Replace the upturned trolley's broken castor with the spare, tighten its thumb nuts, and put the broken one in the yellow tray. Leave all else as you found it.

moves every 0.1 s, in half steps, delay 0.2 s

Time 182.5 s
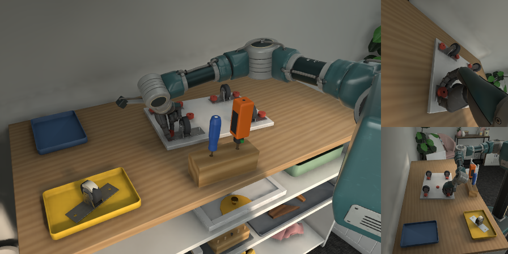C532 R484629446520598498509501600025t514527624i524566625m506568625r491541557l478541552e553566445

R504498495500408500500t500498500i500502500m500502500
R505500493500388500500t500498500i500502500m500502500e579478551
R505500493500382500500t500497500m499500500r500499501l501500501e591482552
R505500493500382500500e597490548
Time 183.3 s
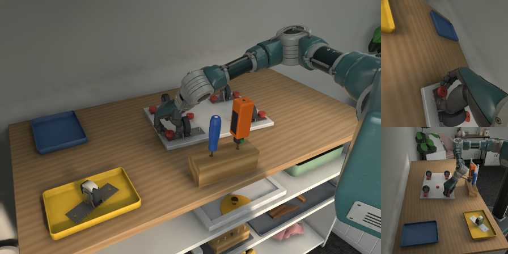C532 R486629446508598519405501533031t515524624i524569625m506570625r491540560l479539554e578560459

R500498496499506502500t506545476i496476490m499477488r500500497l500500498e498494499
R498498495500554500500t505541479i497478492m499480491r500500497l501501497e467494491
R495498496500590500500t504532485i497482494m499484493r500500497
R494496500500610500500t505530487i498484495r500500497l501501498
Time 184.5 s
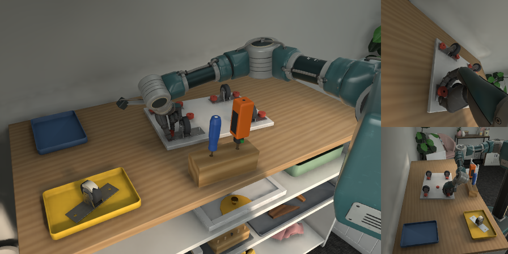C532 R485629446520598498508500600024t513528623i524567625m506568625r490540559l478540553e553565445

R505498493500394500500t500498500i500503500m500502500
R507500494500386500500i500502500e583474551
R507500494500384500500i500500499m500500499e593478548
R504500495500384500500t501497500i500499500m500499500r500500502l501500502e595488543
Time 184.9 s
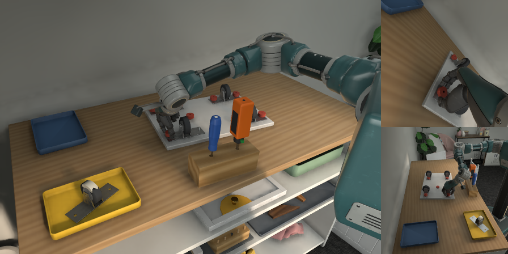C532 R485629446518598510451500587028t514527624i524569625m505570625r490540560l478540554e561563451

R506500496499388502500i500500501r500501504l501499503
R505498498499404502500t502502501i500499501m501498501r500500506l500499505
R504498500499434502500t501503501i499496501m501496501
R500498500499464502500m501500500l500500502e522490504
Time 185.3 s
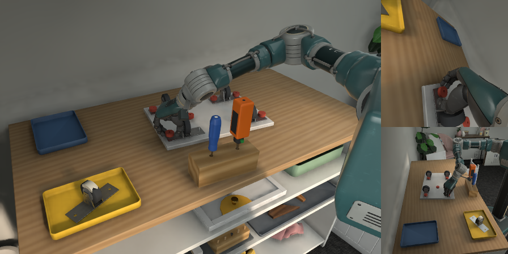C532 R486629445505598520403500523031t514524624i524570625m505570625r490540563l479539557e580559460

R499500497499486502500t501506499i499496499m500497499r500501500
R501500498t502517495i499492497m500492496r500500497l501501498
Rt501512496i499495498m500494498
Rt501514496i499494498m500493498r500500497l501500497
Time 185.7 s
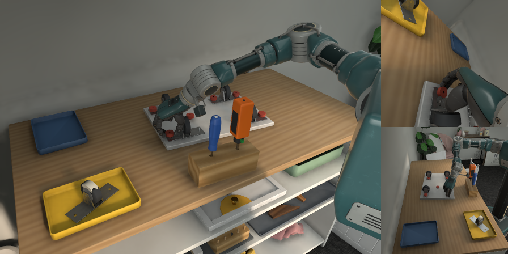C532 R485629446499598521400499499025t515527624i523566626m506568625r490540566l479539559e586558461

R501498498500506500500t501517494i499492497m499492497r500500497l501500498
R499498497500528500500t501520493i499491497m499490496r500500497l500500498
R497500497501556498500r500500497l500500498
R496498499501586498500t502521493i499490497m500490496r500500497l500500498e437504481
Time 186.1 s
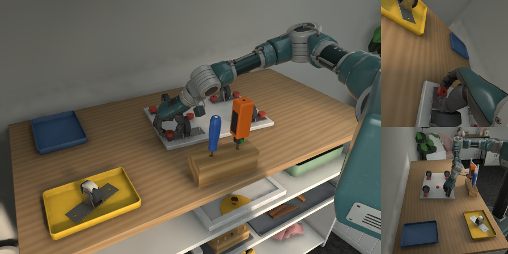C532 R486629446500598521400499503022t515529624i523566625m506567625r490540562l479539556e586558461

R496498500500608500500t503522492i499489497m500489496l500501498
R496498500502618501500t503525490i498487496m500487495r500501497l500501498
R496498500503618499500t504527489l500501498e400514453
R495498502501618498500t504529489i497485496m499485495l500501498
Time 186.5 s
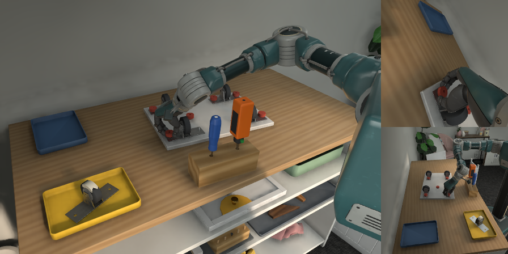C532 R485629446513598515423500564022t515529623i524565624m506567624r491540559l479540554e575560458

R497496503501610498500t502519494i499490498m500490497l500500499
R499498502501590498500t501505499i500498500m500498500r500500501l500500501
R501498498501556498500t500500499i500501500m501501500
R501498496501502498500t501499500i500502500m500502500e493496495
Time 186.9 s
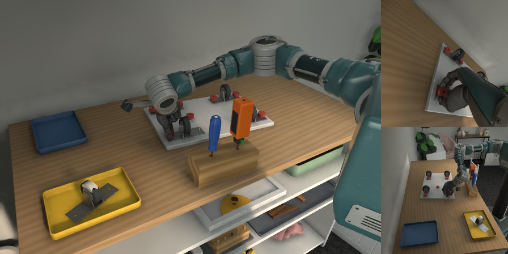C532 R485629446520598500495501600022t514529624i524565625m506566625r491541557l478541552e556564447

R502498494501452498500t501499499i500503499m500502499e525482519
R502498494500414500500t500499500
R505500493500392500500e574476551
R507502494500384500500e589480553
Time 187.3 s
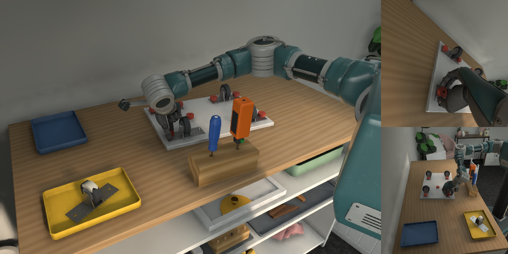C532 R485628446521598503486500599027t515527623i524568625m506569625r491541558l478541553e554564446

R507498494499382502500i500499500m500499500e597486548
R506498496497382501500t500499500r500500501l500499501e599490542
R506500496498390499500t501501501i499500501m500498501r499499508l501498507
R505500498499412502500t501502501i499498501m500497501
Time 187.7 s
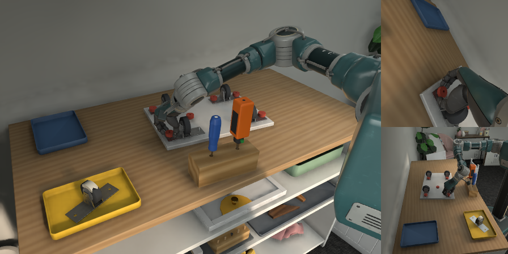C532 R485629446512598517416500555028t514526624i524568624m506569624r491541558l478541553e572560456

R503500499499444504500i499502501m500497501
R501498498499496502500t501507499i500498500m500497499r500501501l500500501e504496500
R498500495500546500500t502519493i499491497m500492496r500501498l500500498e469502492
R495498496500586500500t502525490i499487496m499489494r500500497l501500497
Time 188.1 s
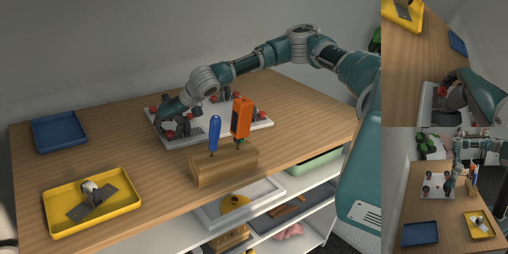C532 R486629446501598521400500505026t515527625i523569625m506568626r490540566l479539560e585559461

R494498498500608500500t504525490m499487494r500500497e418512473
R494498500502618501500t504527489i498487496r500500497l501501497
R493496501502620501500t505530487i498486495m500486494r500500497
R495496502503618499500t504529488i498486496m500486495r500500497l500500498e407514447
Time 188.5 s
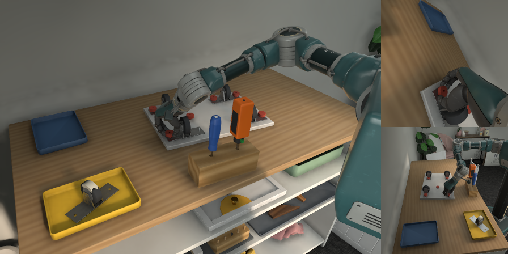C532 R486629446513598515423501564021t514530623i524567625m505566624r490540563l479539557e575560458

R495496502503612499500t503519493i499491498m500491497r500500499l500500499
R497494503503590499500t501505499i499498500m500498500r500500501l500500501
R499496502501552498500t501499500i500501500m500501500
R501496498500486500500t501499500i500502500
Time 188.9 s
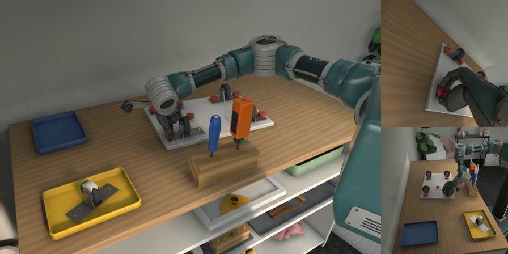C532 R485629446520598501495500600021t514530623i524566625m506567624r490540560l479539555e556564447

R502496494500430500500t501499500i500503500m500502500e542478530
R505498493500398500500
R505500493500386500500i500501500m500501499
R506502496500384500500i500499500m500500499e594486551
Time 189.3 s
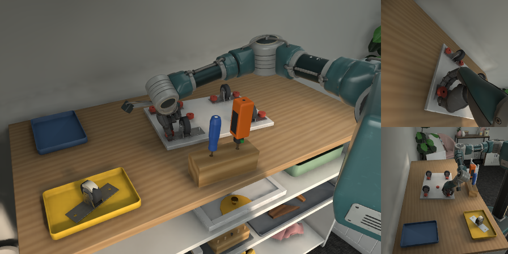C532 R485628446520598505475500597027t515527624i524569625m506569625r490540562l479540556e556564448

R506500496499384502500
R506500496499388502500t500500499m500499500
R505498498499398502500t500501500m501500501r500500504l500499504
R503498499499428502500t501508498i499497499m501498500
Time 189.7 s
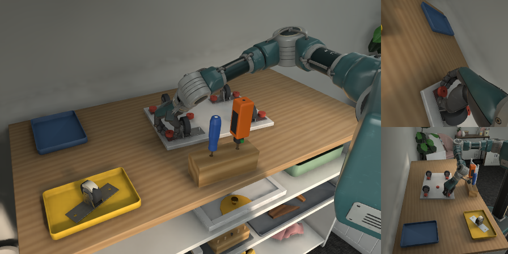C532 R486629446510598519410500544027t515527624i524569625m506569624r490540562l479540556e575560458

R501498498499460502500t504530489i498485496m500487496r500500501l500500501
R501498498497482501500t507547474i497475491m499477490r500500497l501500497
Rt508550468i497473489m499475487r500500497l501501497
R499498497500500500500t507549470m499476488r500500497l501501497e496488499
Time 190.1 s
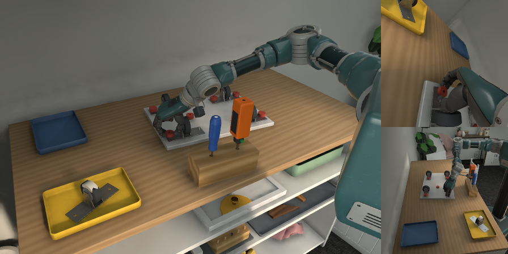C532 R486629446500598521400500500022t515530623i523566624m506567624r490540564l479539559e586560461

Rt506544475i495477491m498478490r500500497l501501498
Rt506539480i493484494m495481492l500500498
R499498497500504500500t508533485i494489496m496485494r500500497l500500498
R498498499500524500500t508526490i497492498m498489496l500500498
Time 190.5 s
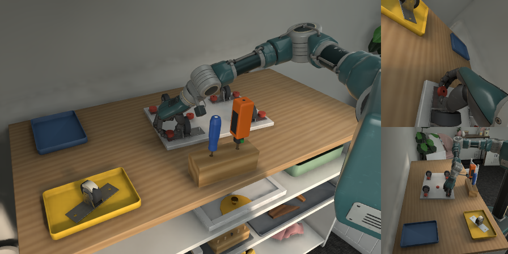C532 R486629446499598521400500499020t512531623i526563624m509567624r490540561l479540555e586558461

R497498501500550500500t507518494i498495499m499493498r500501497l500501498
R496498500501582498500t504510498i498497500m500497500r500501497l500501498e446506485
R494498500501606498500t502506499i499498500m500499500l500501498
R494500500503618499500t501507499i499496499m500497499r500501499e405510464
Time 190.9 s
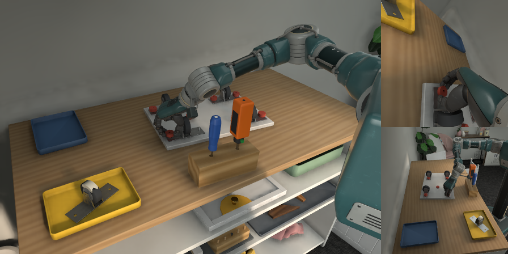C532 R486629446505598519403500524022t516530623i524567625m506567625r490540558l479540552e584559461

R495500502503620499500t501511497i499495498r499502500l500501499
R497498503503620499500t501513496m500496498
R497498501503616499500t501511497i499496499m500497499e413522443
R499498502503594499500t501504499i500499500m500499500r500499500
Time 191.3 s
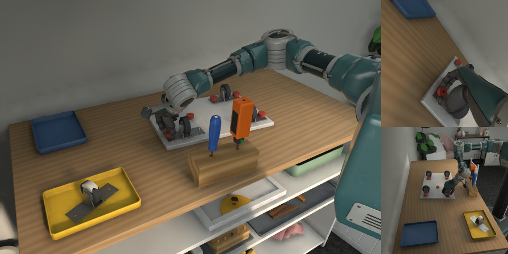C532 R485629446518598508453501588023t515529624i523566625m506567625r490542556l478541551e566561453

R500498500503564499500t501499500i500501500m500501500r501499500l500499500
R503498499503514499500t501498500i500501500m500501500
R503498497503464499500t501497500i500502500m500502500
R504498495500422500500t501497500i500503500m500502500e547480538
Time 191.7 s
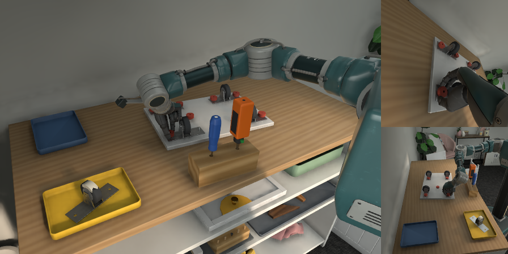C532 R485629446520598497510501600025t515528624i524567625m506569625r490542556l478541551e552566444

R504500495500396500500m500502500
R506498496500386500500t500497500i500501500m500501500r500499502l500500502e585478551
R504496495499384502500m501500500r500497503l501499503
R505500493497382501500r499499506l501498506
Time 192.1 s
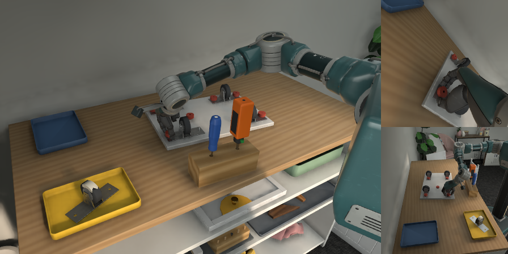C532 R485629446518598510451500587031t516525624i524570625m506571625r491542556l478541551e561563451

R506502496500386500500t499502500i500499500m501498500r499500508l501499508
R504498500499408502500t499504500i500496500m500496500
R503496499499436504500m500496500l500500503
R499498497499488502500t500499500i500501500m499500500e507490503
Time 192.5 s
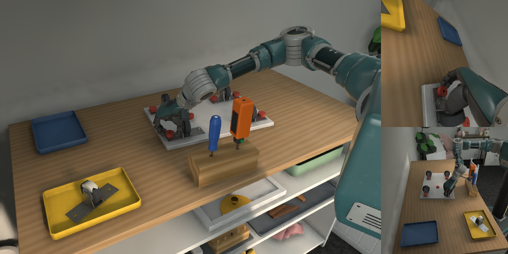C532 R486629446505598521402501522031t515524624i524570625m507570625r490540564l479539558e581560460

R499500497500538500500t501512497i499495499m500495498r500500499l500500499
R497502497500578500500t503528490i498487496m499487495r500500497l501500497e450506486
R496502499500604500500t506543479i497477492m499479490
R494498500500618500500t507545475i497475491m499477489r500500497e405508464
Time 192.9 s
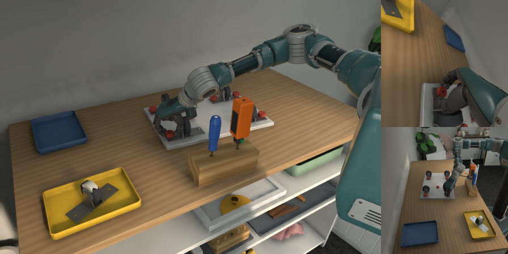C532 R486629446505598520403500524024t514529623i523568625m506567624r490540565l478539559e583559460

R493498501502620501500t507543477i497476491r500500497l501500498
R495498502503618499500t506540479i497479492m500480491l501500498
R497498503501614498500t505530488i498486496m499486495l500500498e414520446
R497498501501596498500t502511497i499495499m499495499r500500501l500500501
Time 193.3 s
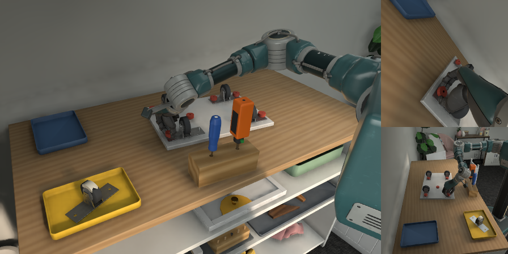C532 R485629446517598509454500589020t514530624i524565625m506565624r490540561l479539556e566562453

R500498500503564499500t501500500i500501500m499500500
R501498498503500499500t501499500i500501500m500501500
R502500494500438500500t501499500i500502500m500501499
R504498495500402500500t501499500i500502500m501502500e564476545
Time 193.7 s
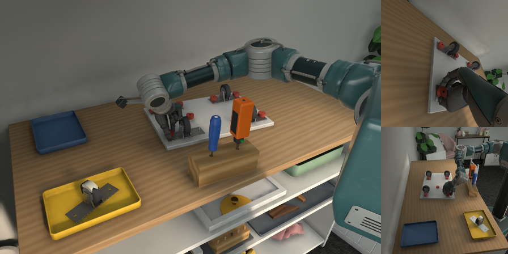C532 R485629446520598498509500600024t513528624i524567625m505567625r490540562l479539556e552566444

R506498496500388500500t500498499i500503500m501502499
R504498495500384500500i500501499
R507502494498384499500t499499499i500499499m500499499e596488545
R506500496497388501500t500498500i500499500m500499500r500500501l500500501
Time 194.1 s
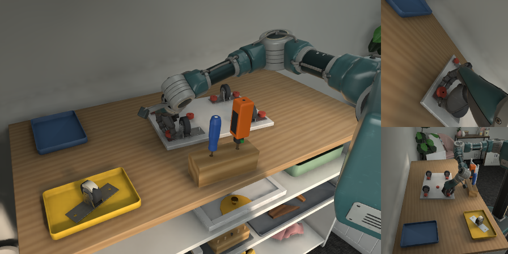C532 R485629446517598513440500580028t515526624i524569625m506569624r490540562l479539556e564561453

R503498497499394502500t501498501i500502501m500501501r500500504l500500503
R503498499499422502500t501502501i500503501m500503501
R500498500499454502500m500502501
R500498500499480502500e510492502
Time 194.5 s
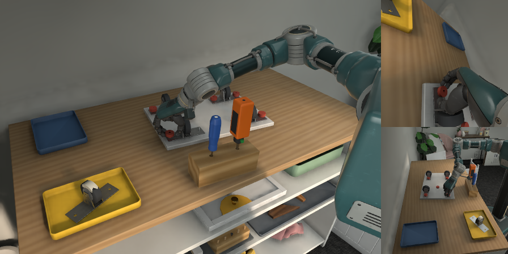C532 R486629446503598521401500513031t515524624i524570625m506570624r490540564l479539558e583560460

R501498498499494502500t500502500i500498500m500498500
Rt502519495i499489498m500489497r500500498l500500499
Rt504538483i497479494m499480492r500500497l500500497
Rt508551468i496472489m499474487l501500497
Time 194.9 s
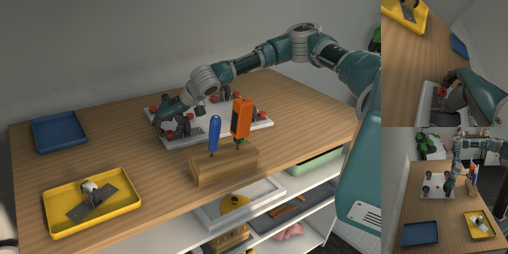C532 R486629446499598521400499498029t515527624i524571625m506570625r490540566l479539559e586558461

Rt507546472i497476490m499478489r500500497
R496498499500516500500t505540479i499477492m501481492r500500497l501501498
R496498499500538500500t501533484i501480493m504486494l501500498
R495498496501568498500t499529487i498483495m502488495r500500497l500500498e457508489
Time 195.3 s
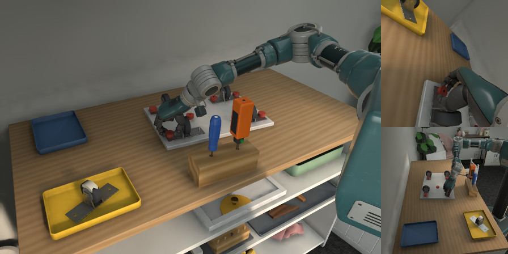C532 R486629446500598521400500500019t518532623i522568625m503564624r490540562l479539556e587558461

R493498495501598498500t498523492i497488497m501490497l500500498
R494498498502614501500t499516495i498492498m501493498r500501497l500500498e408510467
R494498500502618501500t500511497i499495499m500495499r500501497l500501498
R495498502503620499500t502508498i499497500m500497499l500501498e404514450
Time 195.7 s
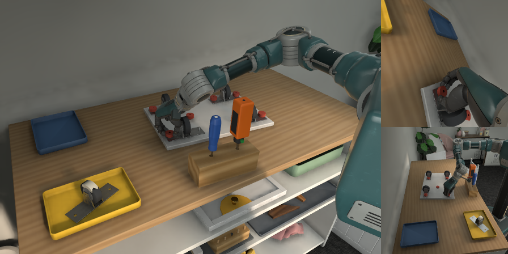C532 R485629446511598516416501554021t514530624i524566625m506566625r490540559l479540554e578560459

R497498501503620499500t502506499i499499500m500498500
R500498500503604499500t501503500i500499500m500499500
R500498500501580498500t500501500i500500499m501500500r500500501l500499501
R501498498501534498500t500500499i500500499m500501500
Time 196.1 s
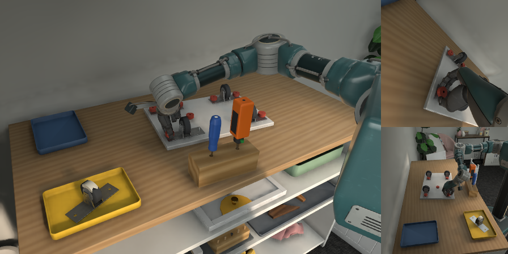C532 R485629446520598502485500599023t513528624i523567625m506567625r490541557l478541552e558563449

R501498496501482498500t500499500i500502500m500501500e505490504
R502498494502436501500t500498499i500502500m500502499
R504498495502404501500t500497500i500503500m500503499
R507502494500388500500i500502500e580478552
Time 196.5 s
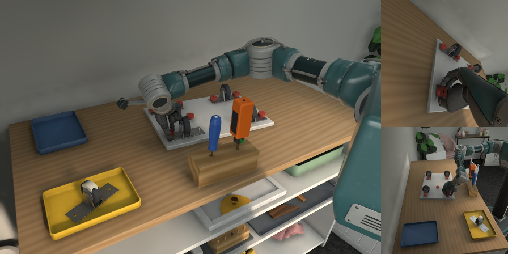C532 R485629446521598500496501600026t513527624i524568625m506568625r490541558l478540553e553565445

R504500495498384499500t500497500i500500501m500501500r500500501l501500501e590478549
R504498495498382499500t501498500r500500503l501499502
R504498495499382502500t502500501i500500501m500501501r500500508l500499505
R505498498499398502500t502504501i500496500m500496501l500500506
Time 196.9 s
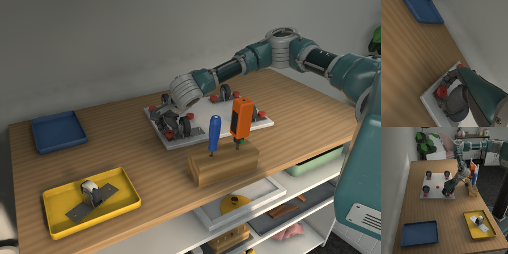C532 R485629446514598516424501565032t513524624i524570625m506571625r490541558l479540553e569561455

R504498500499422502500l500500505
R500498500499468504500t501504500i500497500m500495500
R499500497499518502500t501505499i499496499m500499499e490496498
R498500495498564499500t500502499m500498499
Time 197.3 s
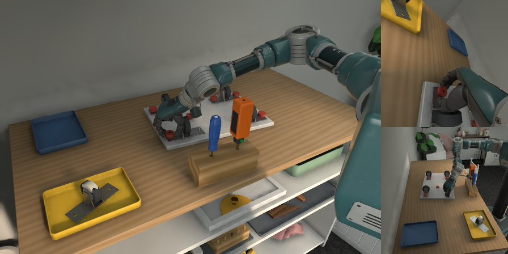C532 R486629446501598521400500504027t515527625i524568626m506568626r490541566l479539559e585560461

R497500497500596500500e428506480
R496498500502614501500t501503499m500498499
R496498500503618499500t501511498i499494499m500495499r500500498l500501498
R497498501501620498500t502520494i499490497m500491497r500500497l501500497e404512450
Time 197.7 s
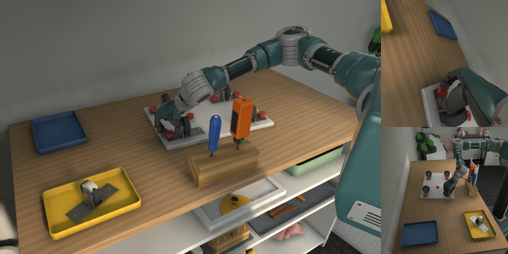C532 R485629446511598517415500553025t514527624i524567626m506568625r490541566l479539560e578560459

R497498501501620498500t503527491i499487496m500488496r500500498l501500498
R497498501503604499500t502512497i499494498m500495498l501500500
R500498500503578499500t501498500i499501500m500501500r500500502l500500502
R501498498501524498500t501497500i499502500m500502500
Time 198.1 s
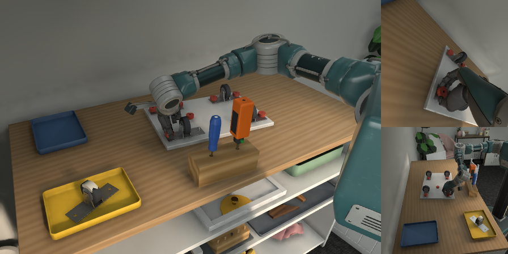C532 R485629446520598502486500599022t513529624i524565625m507566625r490541564l479539557e558564449

R501498496500460500500t501497500i500503500m500502500e523486518
R504498495500414500500t501497500i500503500m500502500
R505498493500392500500m500502500e575474550
R505500493500384500500m500501500e588480550
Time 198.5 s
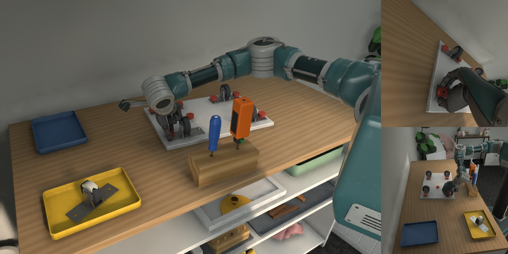C532 R485629446520598503486500599028t514526624i524568625m507569625r490541566l479539559e555565446

R504498495498382499500t500499500i500501500e595486549
R506500496498386499500t500499500
R505498498499390502500
R503498497499408502500t500504500i500495500m500495500
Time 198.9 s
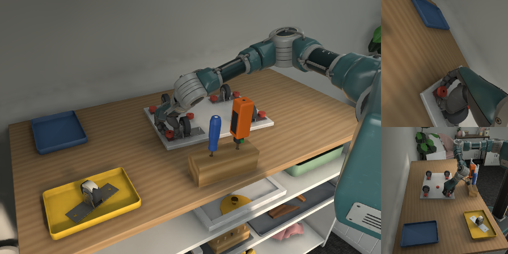C532 R486629446512598517417501555031t515524624i524570625m507570625r490541566l479539559e572560457

R501496498499440504500
R500498500499470502500t500501500i500498500m500498500e516486502
Rt501509498i499496499m500496498r500500499l500500499
Rt502521493i498491497m499491496r500500497l500500498
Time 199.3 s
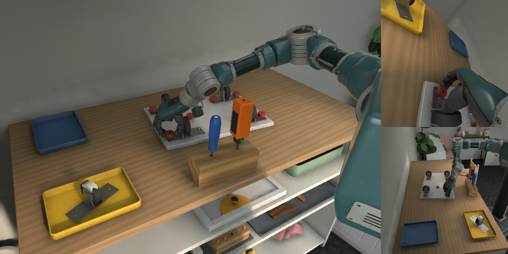C532 R486629446500598521400500501026t515527624i524567626m506567626r490541566l479539559e586560461

R501500498499500502500t504532487i498484495m499485494l501500497
Rt503529488i498485495m499486494r500500497
R499498497500500500500t502523492i499487496m500488495r499500497l501501497
Rt502521493m500489496
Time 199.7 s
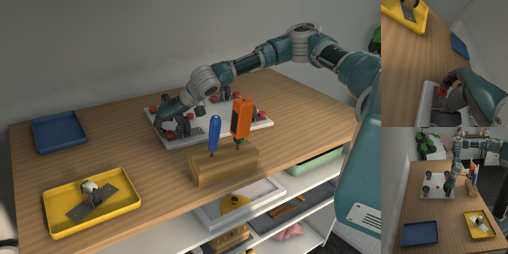C532 R486629446499598521400499499021t515530623i524566625m506566625r491541563l479539557e586558461

Rt502519494i499489497m500490497r500500497l500500498
R499498497500510500500t501515496i498492498m500493498r500501497l500500498
R500498496500534500500t501512497i498494499m500494498l500500498
R498500495500562500500t501510497i499495499m500495498r500501497l500501498
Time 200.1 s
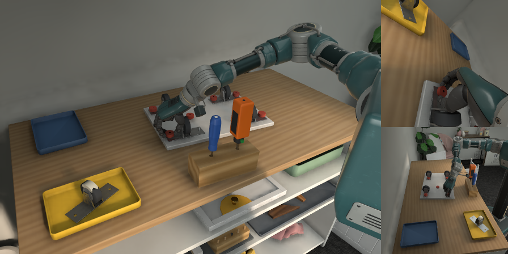C532 R486629446500598521400500500022t515529624i524566625m506566625r490540560l479540554e586558461

R497500497501592498500t501509498i499495499m500496499e436512483
R496498499501610498500r500501498l500501499e413508469
R496498500503618499500t502512497i499494498m500494498l500501499
R496498500503618499500t502515496i499493498m500492497r499501499e403514452
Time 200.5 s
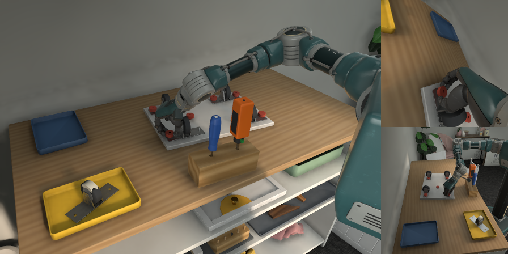C532 R485629446510598517414500550023t514528624i524566625m506566625r490542557l479541552e579560459

R497498501503618499500m500493497
R497498501503608499500t502509498i499497499m500496499
R498498499501584498500t501501500i500500501m500500501r501500500
R501498498501544498500t501499500i500501500m500501500
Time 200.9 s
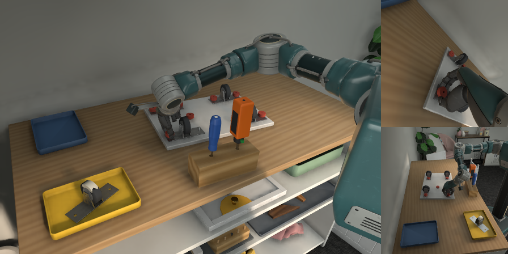C532 R485629446520598503482500598022t513528624i524565625m506566625r490542556l478541551e559563450

R501498496500492500500t501498500i500502500m500502500e498492499
R502498494500446500500t501498500i500502500e530482523
R504500495500410500500t500497500i500503500m500502500
R505502493500390500500i500502500m500502500e577482550
